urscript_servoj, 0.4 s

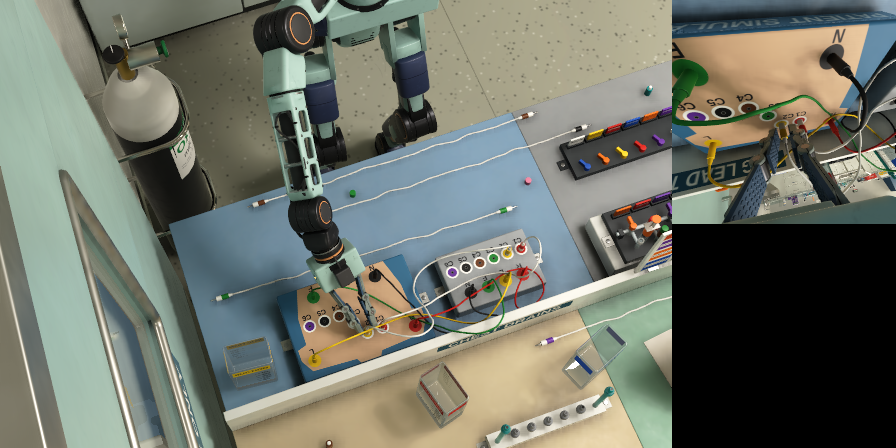R joints 48 67 41 66 -11 26 -42, 761 -244 925, 62 18 -76, -22 97 5, 19. Torso joints 400. Base. Camera 1317 -436 2838, -38 10 -92, 31 95 -2
servoj([0.8457, 1.1775, 0.7077, 1.1587, -0.1902, 0.4574, -0.7396])
rq_move(220)
set_torso([0.400])
set_base([0.000, 0.000, 0.0000])

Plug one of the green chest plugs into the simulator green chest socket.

servoj([0.8571, 1.1673, 0.7150, 1.1709, -0.1889, 0.4629, -0.7449])
